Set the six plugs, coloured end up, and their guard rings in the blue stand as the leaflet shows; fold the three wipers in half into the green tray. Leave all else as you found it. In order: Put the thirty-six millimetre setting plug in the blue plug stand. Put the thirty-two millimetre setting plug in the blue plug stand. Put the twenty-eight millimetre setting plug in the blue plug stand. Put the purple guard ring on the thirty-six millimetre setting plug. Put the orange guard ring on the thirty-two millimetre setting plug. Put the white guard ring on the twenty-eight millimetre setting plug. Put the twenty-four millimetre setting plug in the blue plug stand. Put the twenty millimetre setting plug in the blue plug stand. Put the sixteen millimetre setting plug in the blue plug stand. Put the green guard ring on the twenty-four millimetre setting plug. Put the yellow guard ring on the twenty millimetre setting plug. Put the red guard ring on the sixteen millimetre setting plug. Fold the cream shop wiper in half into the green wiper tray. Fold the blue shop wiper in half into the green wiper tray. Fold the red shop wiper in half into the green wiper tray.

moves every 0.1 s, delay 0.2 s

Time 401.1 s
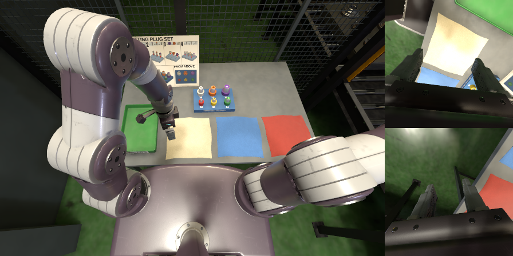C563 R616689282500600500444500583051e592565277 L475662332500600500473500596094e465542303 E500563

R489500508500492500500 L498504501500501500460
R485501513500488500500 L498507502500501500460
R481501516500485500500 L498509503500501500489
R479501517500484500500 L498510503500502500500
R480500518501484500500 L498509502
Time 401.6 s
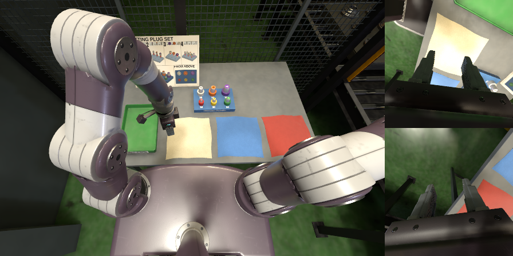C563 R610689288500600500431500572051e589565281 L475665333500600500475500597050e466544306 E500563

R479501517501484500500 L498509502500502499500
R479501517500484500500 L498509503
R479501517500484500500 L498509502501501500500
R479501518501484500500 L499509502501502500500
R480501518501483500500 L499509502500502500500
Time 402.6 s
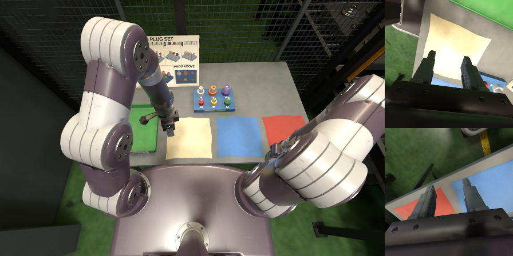C563 R590691307500600499402501520051e577565296 L474675337500600499481501598050e468552315 E500563

R480501517500484501500 L498509502500502500500
R480501518500484501500 L499509502
R479501518501484500500 L499509502500501499500
R479501518501483500500 L498509502501502499500
R479500517501484500500e485503509 L498508502501502500500
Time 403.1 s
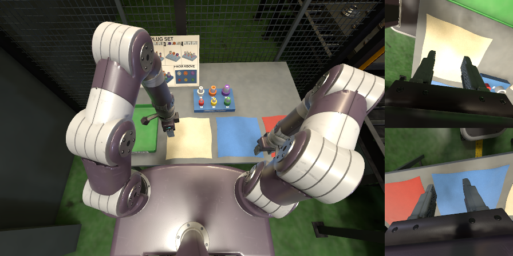C563 R579692317500600500401500489051e570566304 L474681338500600499484501599050e468556319 E500563

R479500517501484500500 L499508502
R480501517500484501500 L499509502500501500500
R480501517500484501500 L499509502500502500500
R479501517500484501500 L499509503500502500500
R479501517501484500500 L499509502500502500500
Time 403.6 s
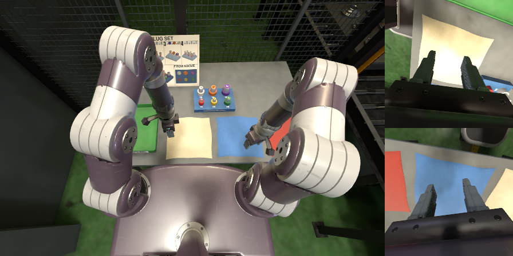C563 R569692326500600499408500460051e562567309 L474685340500600500487500599050e469560322 E500563

R479502515501484500500 L498509502
R478502514501483501500 L498509502501501500500
R478503513500483501500 L499509502501502500500
R478504512500484500500 L499509502500502500500
R477505510500484500500 L499509502
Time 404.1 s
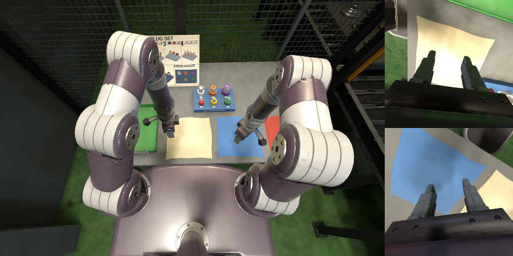C563 R558694335500600500425500434051e554569314 L473691342500600500490500599050e469565326 E500563

R477506510501484501500 L499508502500501499500
R476506508501484501500 L499508502500502499500
R476506506500484500500 L499509503501502500500
R476507506500484500500 L499509502
R476508506500484501500 L499509502500502500500
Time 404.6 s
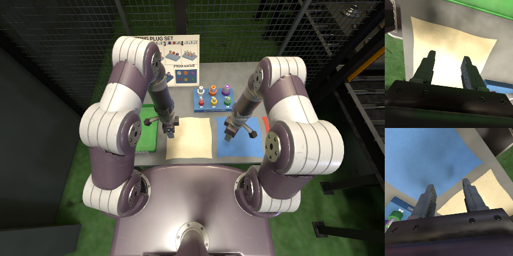C563 R546697340501600500448500415051e545573318 L473696343500600500493500600050e469570329 E500563

R476507507501484501500 L499509502
R476507507501484501500 L499509502500502500500
R476507506500484500500 L499508502
R476507506500484500500 L499508502501501500500
R477507506501484501500 L499509503501502500500
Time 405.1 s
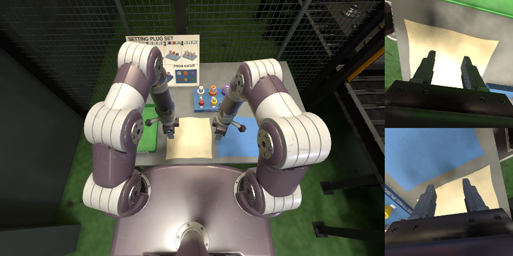C563 R533702344501600500476500403051e536578321 L473701345500600499496501600050e469575331 E500563

R477506506501484501500 L500509502
R482505505500487501500 L500506501500501500500
R488503503500492500500e493507498 L500504501500501500500e500503503
R494501501500496500500
L500500499
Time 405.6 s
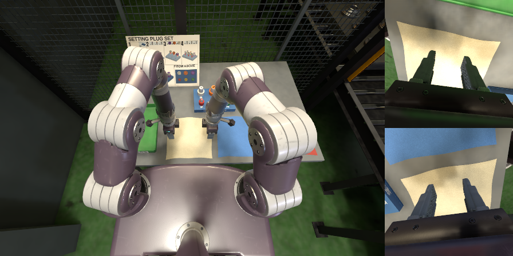C563 R523705347500600500500500400051e530582322 L473705346500600500498500600050e470579333 E500563

hold
hold
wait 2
R501500499 L500499498
hold
hold
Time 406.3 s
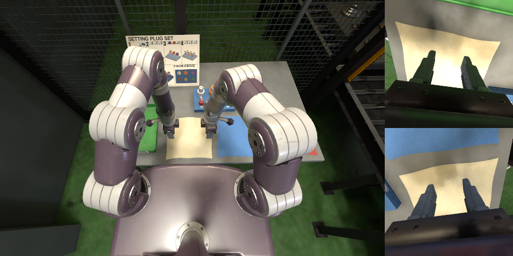C563 R523705347500600500502500400051e530583322 L472705346500600500498500600050e470579334 E500563

L500499499
hold
R500500499 L500500499
R500505499 L498504499
R499510500501500500500 L496510499
R499517501 L495517500
R499521501 L494521499
R499523500 L495523499e499522512
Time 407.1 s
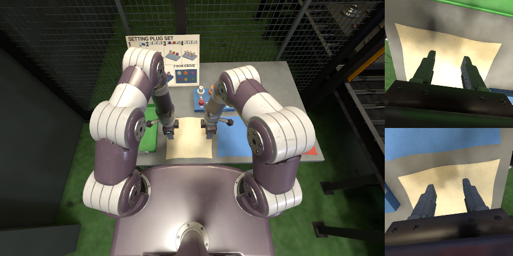C563 R522709348500600500501500400051e529587323 L471709346500600500498500600050e469583335 E500563

R499522500 L497523499
R500518500 L499518499501500500500
R500512499 L500512499
R500505499 L501505499
hold
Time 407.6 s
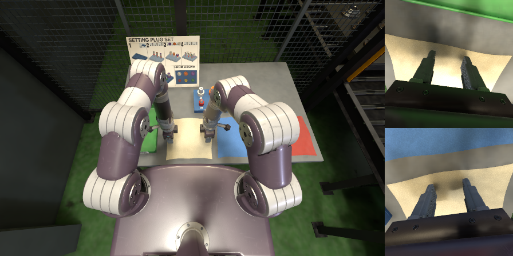C563 R522722348500600500502500400051e528598326 L470722346500600500499500600050e469595339 E500563

L500499499
hold
R500499499
R500500499 L500500499
R500501499 L500501499
R500502499 L500501499
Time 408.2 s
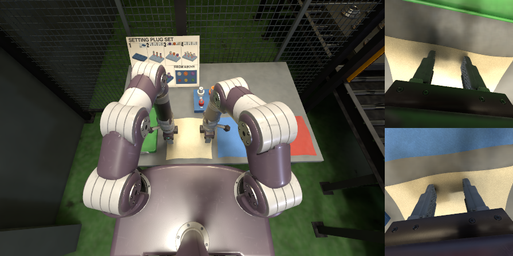C563 R522723348500600500502500400051e528599326 L470723346500600500498500600050e469596339 E500563

R500502499 L500501499
R500502499 L500502499
R500502499
R500502499 L500501500
R500502499 L500501500
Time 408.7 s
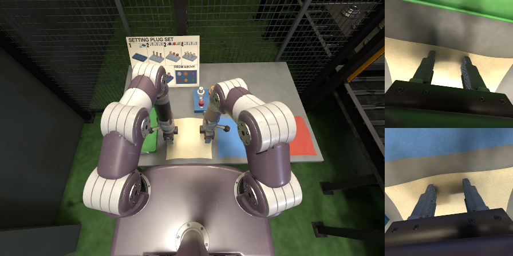C563 R522724348500600500502500400051e528600326 L470724346500600500498500600050e469597339 E500563

R500503499501500500497 L500501499
R500503499501500501496 L500502499
R500503499500500501508
R500502501
hold
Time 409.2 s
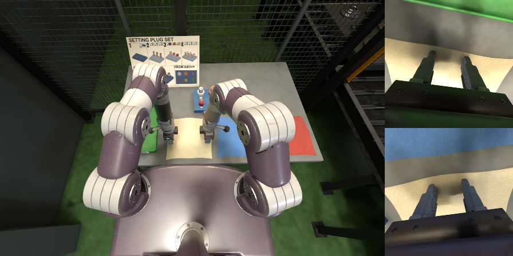C563 R522725348500600500502500400048e528601327 L470725347500600500499500600050e469597340 E500563

hold
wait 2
R500502500501500500497 L500501500500500500497
R500502500501500500508
R500502500501500500497 L500501499501500500500
L500501499501500500497
